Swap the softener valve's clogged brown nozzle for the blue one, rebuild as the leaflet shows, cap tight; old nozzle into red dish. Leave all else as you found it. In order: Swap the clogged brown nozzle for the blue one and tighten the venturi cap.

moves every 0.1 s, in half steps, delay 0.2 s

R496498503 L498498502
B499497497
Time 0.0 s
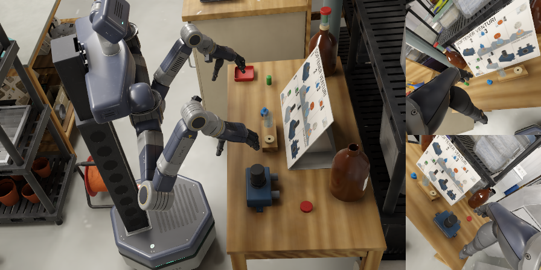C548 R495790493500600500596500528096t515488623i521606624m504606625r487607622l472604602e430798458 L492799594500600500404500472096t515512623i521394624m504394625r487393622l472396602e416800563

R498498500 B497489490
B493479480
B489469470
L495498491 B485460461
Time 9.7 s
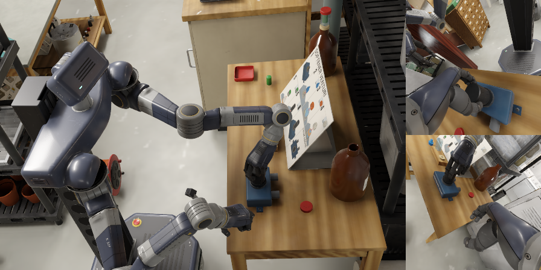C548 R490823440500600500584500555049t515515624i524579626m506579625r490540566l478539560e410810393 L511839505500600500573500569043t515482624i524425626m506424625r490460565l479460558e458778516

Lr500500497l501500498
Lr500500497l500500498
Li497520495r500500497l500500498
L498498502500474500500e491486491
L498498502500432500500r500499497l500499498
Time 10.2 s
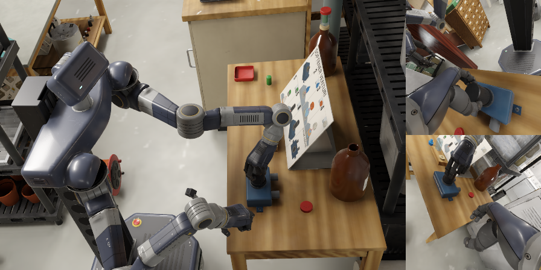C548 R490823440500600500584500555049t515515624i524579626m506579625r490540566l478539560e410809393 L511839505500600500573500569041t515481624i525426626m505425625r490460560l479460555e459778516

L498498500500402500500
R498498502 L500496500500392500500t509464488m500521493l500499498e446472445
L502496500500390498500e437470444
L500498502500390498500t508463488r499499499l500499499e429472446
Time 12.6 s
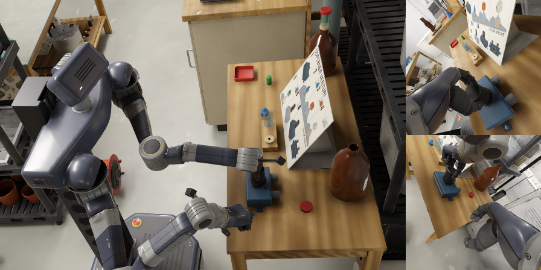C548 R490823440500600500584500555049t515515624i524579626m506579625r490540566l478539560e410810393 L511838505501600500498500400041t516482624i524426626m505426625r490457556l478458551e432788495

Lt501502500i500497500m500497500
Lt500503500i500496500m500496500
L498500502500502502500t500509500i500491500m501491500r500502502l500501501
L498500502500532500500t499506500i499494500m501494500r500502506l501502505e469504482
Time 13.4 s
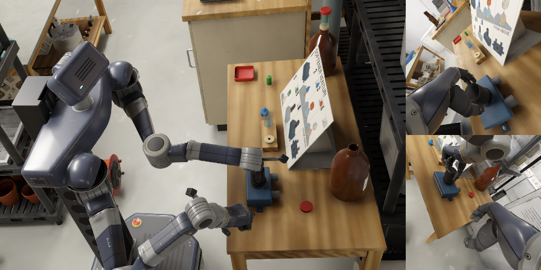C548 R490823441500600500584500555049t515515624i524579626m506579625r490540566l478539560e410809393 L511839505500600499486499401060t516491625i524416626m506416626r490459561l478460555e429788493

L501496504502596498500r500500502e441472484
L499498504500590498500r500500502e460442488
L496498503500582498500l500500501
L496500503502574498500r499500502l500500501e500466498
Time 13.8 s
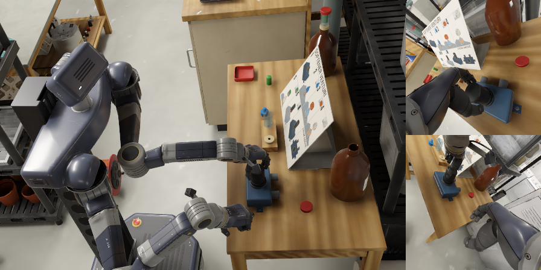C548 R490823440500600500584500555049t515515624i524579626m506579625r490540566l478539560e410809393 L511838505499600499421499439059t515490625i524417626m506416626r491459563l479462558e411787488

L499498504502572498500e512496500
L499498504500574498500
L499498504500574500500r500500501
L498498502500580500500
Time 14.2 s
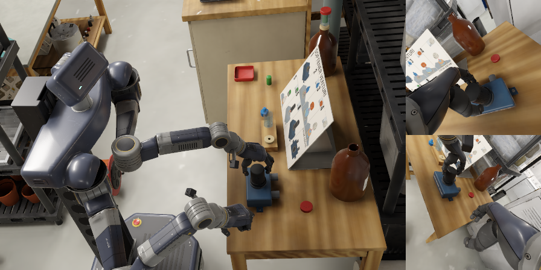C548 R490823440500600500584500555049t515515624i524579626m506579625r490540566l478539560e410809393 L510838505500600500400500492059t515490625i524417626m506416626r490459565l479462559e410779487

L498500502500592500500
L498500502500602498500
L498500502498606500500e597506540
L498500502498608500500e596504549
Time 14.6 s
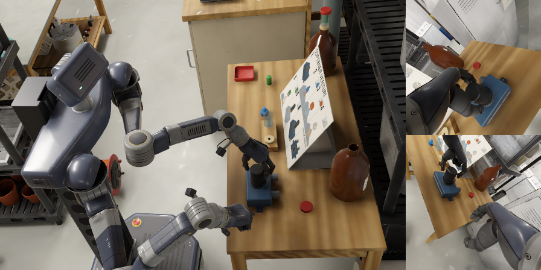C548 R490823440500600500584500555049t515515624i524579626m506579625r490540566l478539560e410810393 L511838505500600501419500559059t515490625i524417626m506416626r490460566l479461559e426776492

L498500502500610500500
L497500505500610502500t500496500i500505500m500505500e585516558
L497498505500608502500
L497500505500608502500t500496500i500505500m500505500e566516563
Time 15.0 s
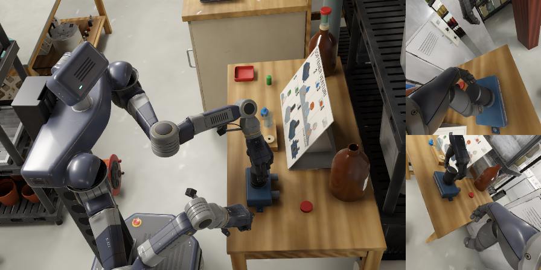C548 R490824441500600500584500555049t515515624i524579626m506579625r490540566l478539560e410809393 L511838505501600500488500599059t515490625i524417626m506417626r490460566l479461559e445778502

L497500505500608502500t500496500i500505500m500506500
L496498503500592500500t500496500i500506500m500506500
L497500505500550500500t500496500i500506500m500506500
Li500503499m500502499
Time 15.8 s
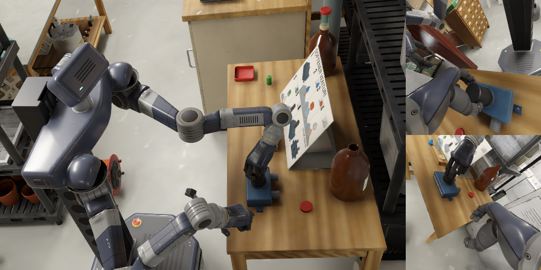C548 R490823440500600500584500555049t515515624i524579626m506579625r490540566l478539560e410810393 L511838505500600500572500569043t514483625i524426625m506426625r490459565l479461558e458783515

L496498503500392500500t505463488i498521495m499520493r500500497l501499497e445478441
L496498503500392500500r500500497
L498498502500392500500r500500497l500500498e427482442
L498498502500392500500
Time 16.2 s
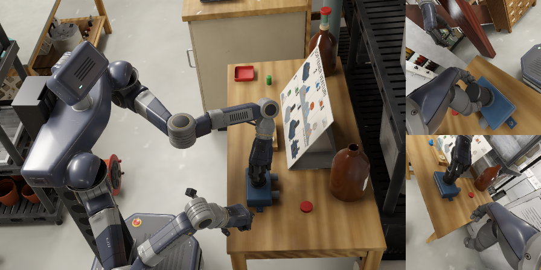C548 R490824440500600500584500555049t515515624i524579626m506579625r490540566l478539560e409809393 L511838505500600500511500599041t513482624i525426625m506426625r490460561l479460555e446778503

L496498503500392500500t506463488r500499497l500500498e414492448
L496498503502392500500e406494453
L496498503502394500500
Re504502499 L496498503502400498500r500499499l500499499e415498470
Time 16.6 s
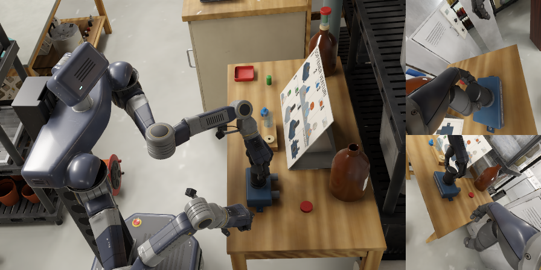C548 R490823440500600500584500555049t515515624i524579626m506579625r490540566l478539560e409809393 L511838505499600499436500577041t514482624i525426625m506426625r490459558l479460552e427776492

L496498503502412500500e433490482
L496498503500424500500
L496498503500428500500t505464488r499499499l500499499
L496498501502428500500
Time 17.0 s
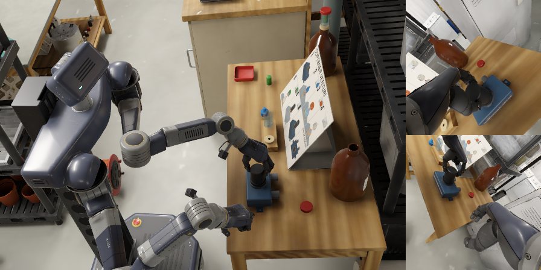C548 R490823440500600500584500555049t515515624i524579626m506579625r490540566l478539560e409809393 L511838505500600500403500523041t515481624i525425626m506426625r490458557l479459551e415775488

L498498500502428500500
L498498500502426500500e502538502
L498498500502420500500
L498498500500412500500
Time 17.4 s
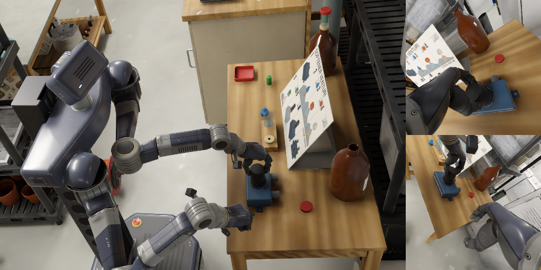C548 R490823440500600500584500555049t515515624i524579626m506579625r490540566l478539560e409809393 L511838506500600499407500463041t516482624i525426626m506426625r490457556l478458551e408784487

L498498500500404500500e567520517
L498498502498396500500
L498500502498392500500e606482535
L498500502500394500500t503469491i497519496m500516495
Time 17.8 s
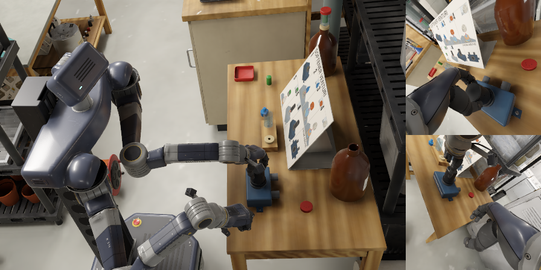C548 R490823441500600500584500555049t515515624i524579626m506579625r490540566l478539560e410809393 L511838505500600500443500418041t516482624i525425626m506426625r489457556l478458551e415789489

L498498502500428500500t501486498i499508499m500507499
L498498502498470500500t500501500i500499500m500499500
Lt501501500i500498500m500498500
Lt501502500i500496500m500497500
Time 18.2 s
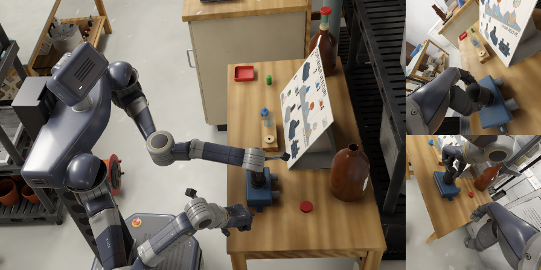C548 R490824440500600500584500555049t515515624i524579626m506579625r490540566l478539560e410809393 L511838505501600501509501400042t515483624i524426626m506426626r489457556l478458551e436786497

L498500502t501503500i500496500m500496500
Lt500508500i500492500m500492500r500500503l500501503
Lt500506500i499495500m500494500r500501504
Lt499503500r500502507l501502506
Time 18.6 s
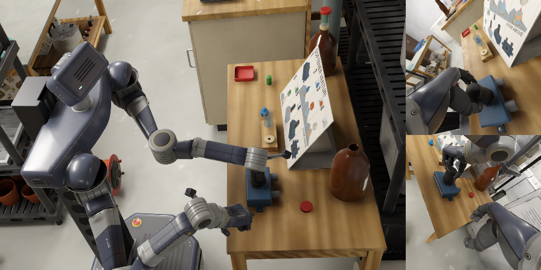C548 R490823440500600500584500555049t515515624i524579626m506579625r490540566l478539560e410809393 L511838505501600500512500401051t516487625i525421626m506421626r489457556l478458551e437786497

L498498502500518500500t500499500l501501503
L498498500500560500500r500499503e435510467
L496500501500594500500t500499500r500500502l500500502
L494498503500606500500r500500502e396514463
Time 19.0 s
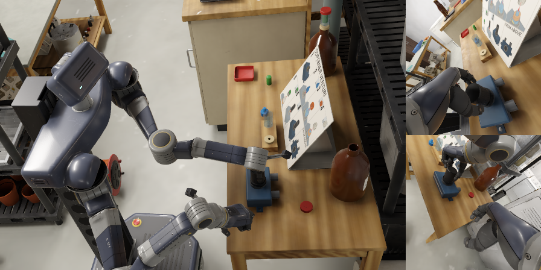C548 R490823441500600500584500555049t515515624i524579626m506579625r490540566l478539560e410809393 L511838505500600500507500400059t515491625i524417626m506417626r490459563l478461556e435786497

L496496503500606498500r500501502
L498498502502598498500l501500502e433478482
L501498504502592498500e458454488
L498498502500584498500
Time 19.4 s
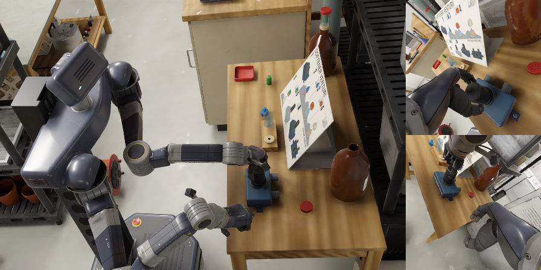C548 R490823440500600500584500555049t515515624i524579626m506579625r490540566l478539560e410809393 L510838505500600499438499422059t515490625i524417626m506417626r490459565l478461558e414788489

R498498502 L496498503502574498500e493462497
L498500502502570498500e508482501
L498500502500572500500e521486503
L499500504500574500500
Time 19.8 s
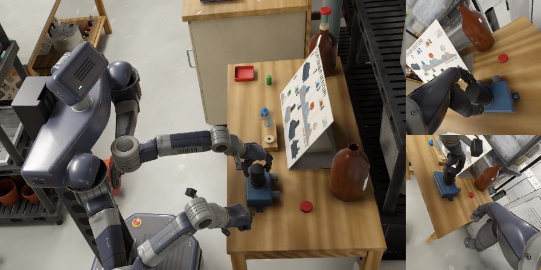C548 R490823441500600500584500555049t515515624i524579626m506579625r490540566l478539560e410809393 L510838505500600500404500473059t515490625i524417626m506417626r490460566l479461559e408778487

L501498504500576500500
L498498502500584500500
L498498502500594500500e578492525
L498498502498600500500
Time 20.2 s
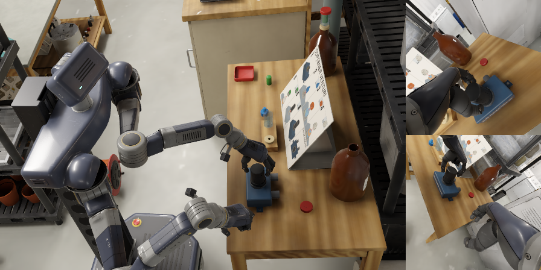C548 R490823441500600500584500555049t515515624i524579626m506579625r490540566l478539560e410809393 L511838505500600500404500527059t515490625i524417626m506417626r490460566l479461559e415775488

L498498502498606500500e595498545
L498500502498610500500
L498498502500610500500t500498500i500501500m500502500e587514556
L496500503500608502500t500495500i500504500m500505500
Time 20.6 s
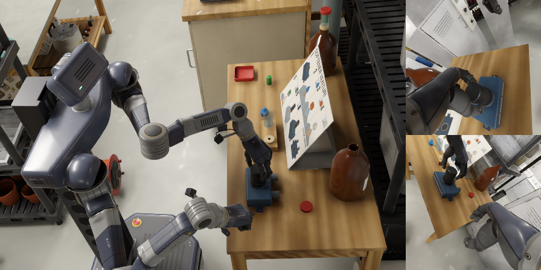C548 R490823441500600500584500555049t515515624i524579626m506579625r490540566l478539560e410809393 L511838505500600500447500585059t515490625i524417626m506417626r490460566l479461559e433774495

L496500503500608502500m500505500e576520564
L495502505500608502500t500496500i500504500m500506500
L497500505500606500500t500496500i500506500m500506500
L497500505500576502500t499496500m500506500
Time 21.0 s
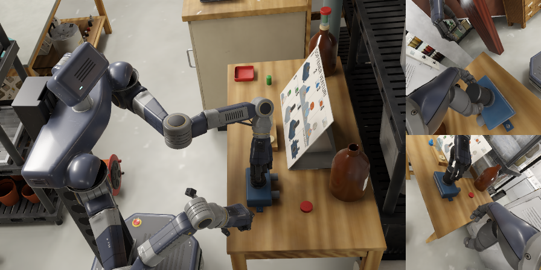C548 R490823441500600500584500555049t515515624i524579626m506579625r490540566l478539560e410809393 L511838505501600500526500597051t515486625i524420626m506421626r490460566l479461559e450778507

L497498505500532502500t499500500i500507500m500501500
Lt499498499i500502499m500502499
Lt500490499i499505499m500506498r500500499l500500499
Re502502502 L498500502500466498500t502482497i499508498m500510497r500500497l500500497e488490484
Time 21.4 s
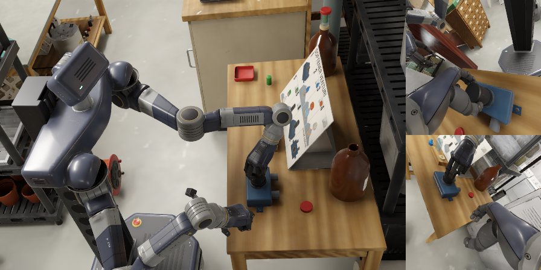C548 R490823440500600500584500555049t515515624i524579626m506579625r490540566l478539560e410809393 L511838505500600500573500569045t515484625i524425626m506424626r490460566l479461559e458781516

L500498502498422498500t502479496i499510498m500511497
L498498502500398500500r500500497l501499497
L498498502500394500500t502480496i499511498m499513496r500500497l501499498e441476444
L498498502500394500500l501499498
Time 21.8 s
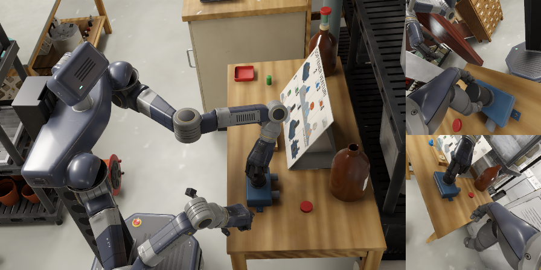C548 R490823441500600500584500555049t515515624i524579626m506579625r490540566l478539560e410809393 L511838505500600500551500586042t515482624i524426625m507425626r490460563l479461557e454779511

L498498502500392500500r500500497l500500498e425478444
L498498502500392500500
L498498502500394498500m500512497r500499497l500500498e412496450
L499498504502394500500e409498457
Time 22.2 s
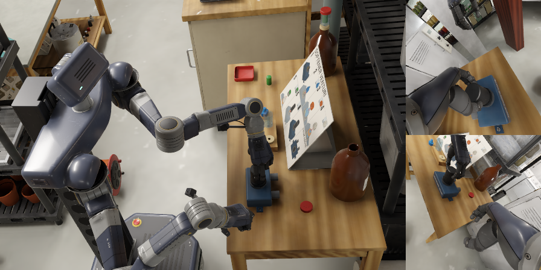C548 R490823440500600500584500555049t515515624i524579626m506579625r490540566l478539560e410810393 L511838505500600500473500596042t516482624i524426625m506425625r490460560l479460554e440774499

L499498504502396500500
L499498504502406498500r500499498l500499499e422498475
L497498505502420500500
L497498505500428500500
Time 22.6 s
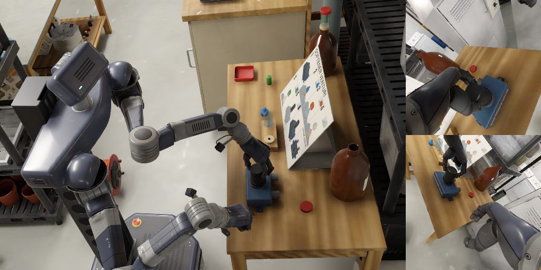C548 R490823440500600500584500555049t515515624i524579626m506579625r490540566l478539560e410809393 L511838505499600499412500548042t516482624i524426625m506425626r490459558l479460552e421774490

L498498502502430500500i498512498r500498499l500499499
L496498503502430500500
L496498503502428500500
L498498502500424500500e507566505
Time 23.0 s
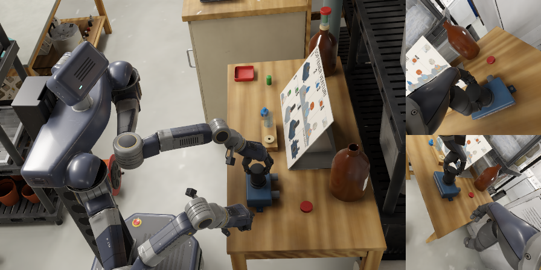C548 R490823440500600500584500555049t515515624i524579626m506579625r490540566l478539560e410809393 L511838505500600499400500492042t516482624i524426625m506425626r490458556l478458551e410777487

L496498503500416502500
L496498503500410502500
L496498503500402500500e573510518
L496498503500394500500
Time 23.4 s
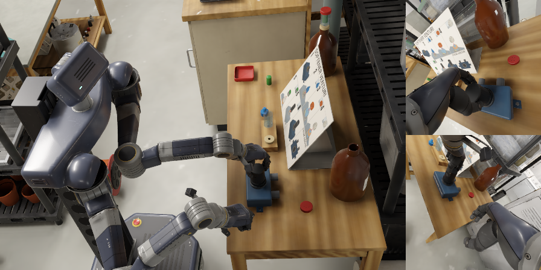C548 R490823441500600500584500555049t515515624i524579626m506579625r490540566l478539560e410810393 L511838505500600500421500439042t516482624i524425626m506425626r490457555l478458551e410789488

L496500503498392500500e613478538
L496498503498402500500t500486498i499508499m500509498
L496498503498440500500t500496500i500502500m500502500
Lt500501500i500499500m500499500
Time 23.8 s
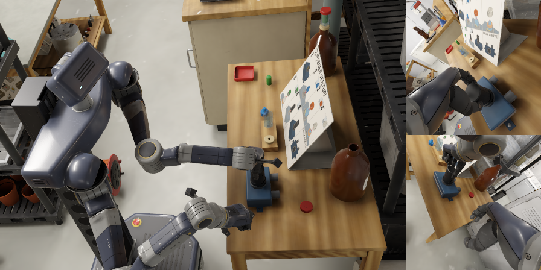C548 R490823441500600500584500555049t515515624i524579626m506579625r490540566l478539560e410809393 L511838505501600500495500400042t517482624i524426626m506425626r490457555l478458551e434787496

Lt501501500i500497500m500497500
L496500503500510500500t501502500i500496500m500496500
L498500502500548500500t500504500i500495500m500495500e450508473
L498500502500588500500t499507500i500493500m500494500r500501502l500501501
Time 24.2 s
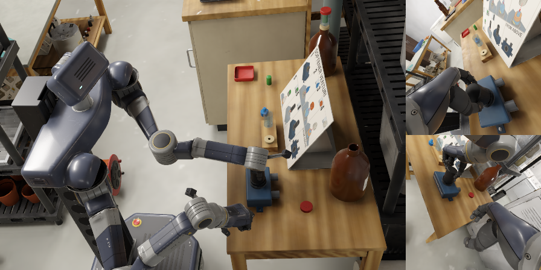C548 R490823441500600500584500555049t515515624i524579626m506579625r490540566l478539560e410809393 L511837505501600500512500401046t517485625i524424626m506423626r490457555l478458551e437787497

L496498501500606500500t498505499m500496499r500502506l500502503
L496494503500608500500t499502499i499498499r500502504l500502505e407510473
L498496502502602498500t499499500r500502506l501501503
L501498504502594498500r500501505l502502503e447468485
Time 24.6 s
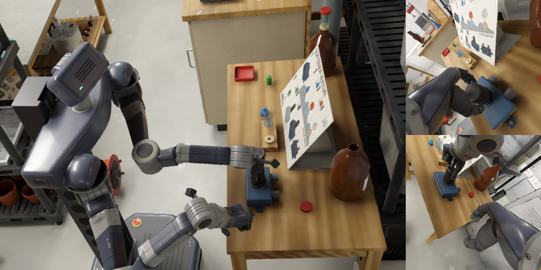C548 R490823440500600500584500555049t515515624i524579626m506579625r490540566l478539560e410809393 L511838505499600499450499414059t516491624i524416626m506417625r490458559l478459553e416790489

L501500504502586498500l501502503e468442488
L498498502500578498500
L496498503500574498500r500500502l500500502e506458499
L499498504500572498500e521480503
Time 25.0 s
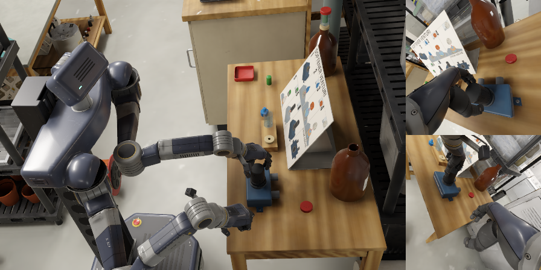C548 R490823441500600500584500555049t515515624i524579626m506579625r490540566l478539560e410809393 L511838505499600500409499458058t515490624i523417625m506417625r490460564l479462557e409783487

L499498504500574500500
L498498502500576500500l500499501
L498498502500584498500
L498500502500592498500e578490525
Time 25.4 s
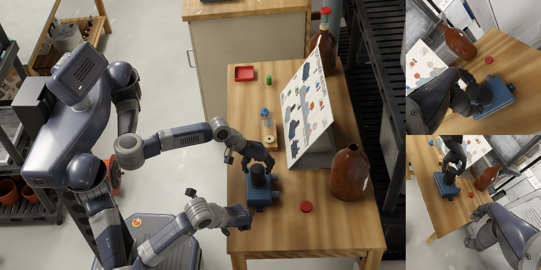C548 R490823441500600500584500555049t515515624i524579626m506579625r490540566l478539560e410810393 L510838505499600500401499512058t515490624i523417625m506417625r490460566l479462559e412776488

L498500502500600500500
L498498502500606500500e597500544
L498498502500608500500
L498498502498610500500t500499500i500501500m500501500e587510556
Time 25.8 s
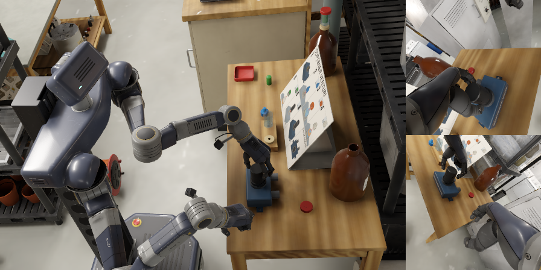C548 R490823441500600500584500555049t515515624i524579626m506579625r490540566l478539560e410809393 L511838505500600501437500578058t515490624i523417625m506417625r490460566l479461559e433774495

L497500505500610502500t500495500i500506500m500505500
L497500505500610502500e572520562
L496502503500608502500t500495500i500505500m500505500
L496500503500606502500t500496500i500504500m500505500
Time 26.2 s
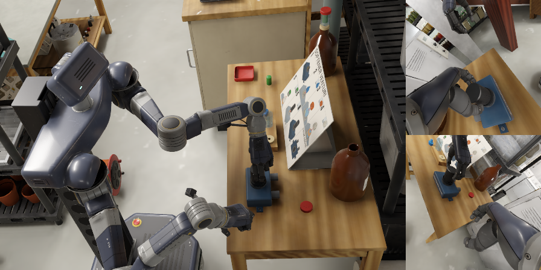C548 R490823440500600500584500555049t515515624i524579626m506579625r490540566l478539560e410810393 L511837505501600500514500599052t515487625i523420625m506419625r490460566l479461559e450778507

L495500505500580502500t500501500i500504500m500505500
L497500505500536500500i500499500m500505500
Lt500495499i500501500m500502499r500500499
Lt500486498i500505499m500505498r500500497l500500498
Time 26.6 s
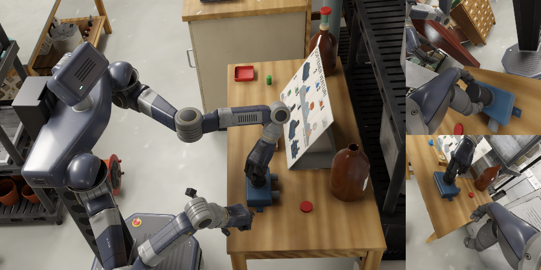C548 R490823440500600500584500555049t515515624i524579626m506579625r490540566l478539560e410810393 L511837505500600500570500571046t516485625i523424625m506424625r490460566l479461559e458781515

Lt501480497i499509499m500509498l501500497
L498498502500470500500t501481497i499509499m500510498r500500497e488488486
L498498502500428500500t502480496i499511498m500512497r500500497l501499497
L496498501500400500500t502481496r500500497
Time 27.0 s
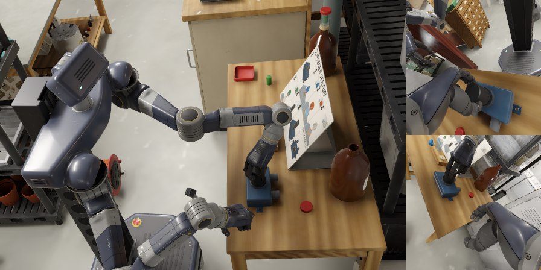C548 R490823440500600500584500555049t515515624i524579626m506579625r490540566l478539560e410810393 L511838505500600500573500569043t515482624i524424625m506424625r490460564l479461558e458781516

L498498500500392498500i499511498r500500497l500500498e445480443
L498498502500394498500r500500497l500500498
L498498502500394500500e432480447
L498498502500392500500r500499497l500499498
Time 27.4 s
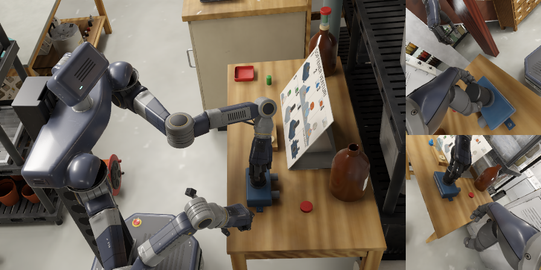C548 R490823440500600500584500555049t515515624i524579626m506579625r490540566l478539560e410810393 L511837505500600500515500599043t515482624i524425625m507425625r491460561l479460555e448777505

L498498502500392500500e412490450
L497498505500394500500
L497498505502396500500t503480496r499499499l500499499e410502465
L498498502502406500500e422492475
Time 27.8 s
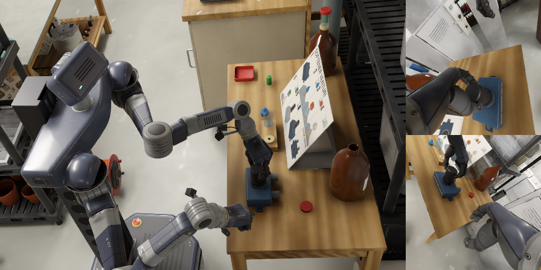C548 R490823440500600500584500555049t515515624i524579626m506579625r490540566l478539560e410809393 L511837505499600499431500572043t515482624i524425625m507425625r491459557l479459552e426774492

L496498503502418498500
L496498503502428500500r500498499
L498498502502432500500
L498498502500430500500
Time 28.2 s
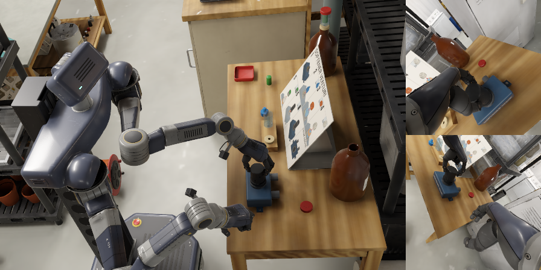C548 R490823440500600500584500555049t515515624i524579626m506579625r490540566l478539560e410810393 L511837505500600499402500519043t516482624i524424625m507425625r490458556l478458551e414773488

L498498502500428500500
L498498502500424500500e505568505
L498498500500418500500
L498498502500410500500
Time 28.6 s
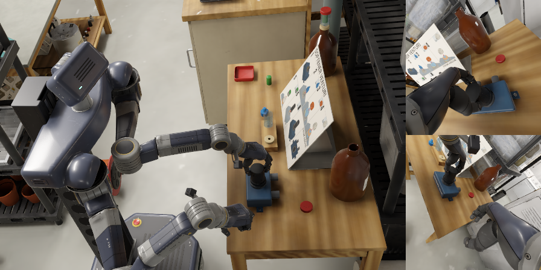C548 R490823440500600500584500555049t515515624i524579626m506579625r490540566l478539560e410809393 L511837505500600499405500468043t516482624i524424625m507425625r490457556l478458551e408783487

L498498502500402500500e571504516
L498498502500394500500
L498500502498392500500
L498500502498398500500t501485498i499508499m499508498
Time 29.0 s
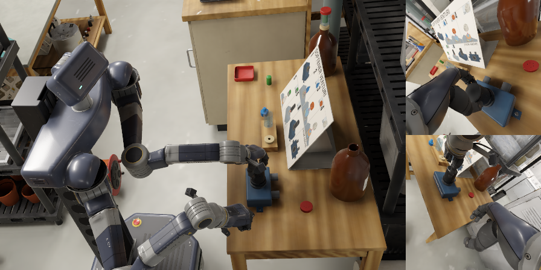C548 R490823440500600500584500555049t515515624i524579626m506579625r490540566l478539560e410810393 L511837505500600500454500411043t516482624i524424625m507425625r490457556l478458551e422790491

L496498503498436500500t500495500i500503500m500503500
L496498503498476500500t500501500i500499500m500499500
Lt501501500i500497500m501497500
L496500503498508500500t501502500i500496500m500496500e497496496
